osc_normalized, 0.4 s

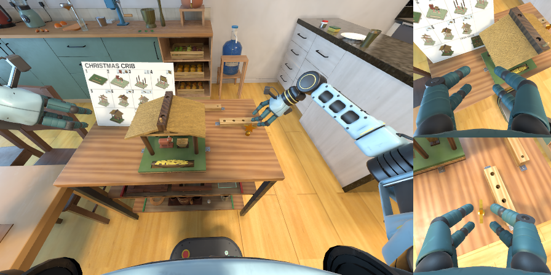R 587 -243 114, 19 52 -84, 94 -34 0, 27, tips 19 -22 131, 19 22 131, -19 22 131, -19 -22 131. L 427 334 289, 58 -26 -77, -42 -91 0, 39, tips 19 28 131, 19 -28 131, -19 -28 131, -19 28 131. Base. Head -2 50. Camera 130 -2 539, 64 -2 -77, -3 -100 0

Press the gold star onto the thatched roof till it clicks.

[-0.010, 0.002, -0.187, 0.000, 0.009, 0.016, 0.50, 0.000, 0.000, 0.000, 0.000, 0.000, 0.000, 0.000, 0.000, 0.000, 0.000, 0.000, 0.000, 0.000, 0.000, 0.000, 0.000, 0.000, 0.000, 0.30, 0.000, 0.000, 0.000, 0.000, 0.000, 0.000, 0.000, 0.000, 0.000, 0.000, 0.000, 0.000, 0.000, 0.000, 0.000, 0.000, 0.000]
